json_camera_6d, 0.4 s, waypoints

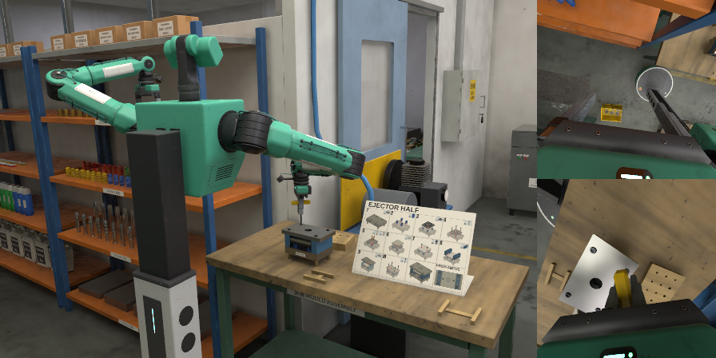R 141 141 2023, 0 98 22, -8 -22 97, 15. L -531 -296 2042, 4 98 21, 82 9 -57, 110. Base. Camera 773, -4 -98 -22
{"right": {"position": [0.141, 0.141, 2.023], "rotation": [-0.997, 0.019, -0.077, -0.079, -0.217, 0.973], "gripper": 0.015}, "left": {"position": [-0.531, -0.296, 2.042], "rotation": [0.577, -0.195, 0.793, 0.816, 0.092, -0.571], "gripper": 0.110}, "base": [0.000, 0.000, 0.000]}

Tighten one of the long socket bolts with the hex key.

{"right": {"position": [0.142, 0.140, 2.025], "rotation": [-0.654, -0.172, 0.737, 0.756, -0.171, 0.632], "gripper": 0.000}, "left": {"position": [-0.531, -0.296, 2.042], "rotation": [0.577, -0.195, 0.793, 0.816, 0.094, -0.571], "gripper": 0.110}, "base": [0.000, 0.000, 0.000]}
